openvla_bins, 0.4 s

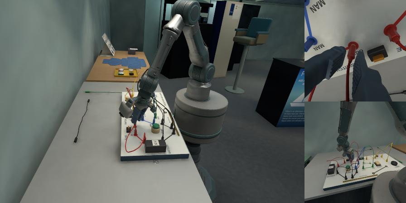R -97 104 1034, -33 76 56, -60 29 -74, 18. Base. Camera 629, 7 -90 -44

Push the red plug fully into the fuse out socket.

129 122 129 125 131 120 52 128 128 128
